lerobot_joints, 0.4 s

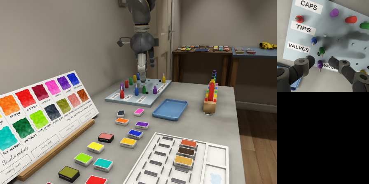R joints -50 51 -17 89 2 49 50, 553 367 97, 4 -4 -100, 82 -57 6, 29, tips 0 -30 176, 30 124 158, 0 22 177, -30 123 158. Torso joints 830. Base. Camera -135 738 302, 84 -42 -34, -46 -89 -4
{"j1.pos": -50.0, "j2.pos": 50.5, "j3.pos": -17.1, "j4.pos": 88.7, "j5.pos": 1.9, "j6.pos": 49.4, "j7.pos": 49.8, "grip.pos": 19, "thumb_x.pos": 0.0, "thumb_y.pos": -29.5, "thumb_z.pos": 175.6, "index_x.pos": 30.3, "index_y.pos": 124.1, "index_z.pos": 157.5, "middle_x.pos": 0.0, "middle_y.pos": 22.4, "middle_z.pos": 177.4, "ring_x.pos": -30.3, "ring_y.pos": 122.9, "ring_z.pos": 158.5, "t1.pos": 829.5, "forward.pos": 0.0, "left.pos": 0.0, "turn_left.pos": 0.0}

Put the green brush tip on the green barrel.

{"j1.pos": -48.9, "j2.pos": 54.6, "j3.pos": -15.7, "j4.pos": 88.3, "j5.pos": 4.3, "j6.pos": 44.4, "j7.pos": 50.5, "grip.pos": 17, "thumb_x.pos": 0.0, "thumb_y.pos": -25.5, "thumb_z.pos": 175.6, "index_x.pos": 30.3, "index_y.pos": 125.1, "index_z.pos": 156.5, "middle_x.pos": 0.0, "middle_y.pos": 22.0, "middle_z.pos": 177.6, "ring_x.pos": -30.3, "ring_y.pos": 124.8, "ring_z.pos": 156.7, "t1.pos": 829.5, "forward.pos": 0.0, "left.pos": 0.0, "turn_left.pos": 0.0}
